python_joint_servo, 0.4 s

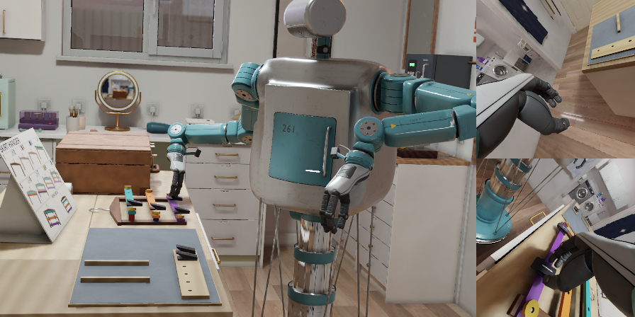R joints -50 21 72 83 96 -93 -120, -2 -571 48, 18 -10 -98, 69 72 5, 26, tips 15 26 124, 24 67 125, 6 67 125. L joints 84 70 -99 131 39 -65 74, 420 273 172, 0 1 -100, -100 0 0, 34, tips 15 -22 124, 23 -72 125, 7 -72 125. Torso joints 414. Base. Camera 1704 910 530, -81 -57 -15, -58 81 5
right.servo_j([-0.869, 0.362, 1.264, 1.441, 1.684, -1.628, -2.102])
right.gripper.move(0.026)
right.move_thumb(0.015, 0.026, 0.124)
right.move_index(0.024, 0.067, 0.125)
right.move_middle(0.006, 0.067, 0.125)
left.servo_j([1.460, 1.230, -1.733, 2.294, 0.674, -1.130, 1.300])
left.gripper.move(0.034)
left.move_thumb(0.015, -0.022, 0.124)
left.move_index(0.023, -0.072, 0.125)
left.move_middle(0.007, -0.072, 0.125)
torso.move(0.414)
base.move(0.000, 0.000, 0.000)

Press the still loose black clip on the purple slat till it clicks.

right.servo_j([-0.895, 0.397, 1.237, 1.513, 1.667, -1.649, -1.957])
right.gripper.move(0.034)
right.move_thumb(0.015, 0.022, 0.124)
right.move_index(0.024, 0.071, 0.125)
right.move_middle(0.006, 0.072, 0.125)
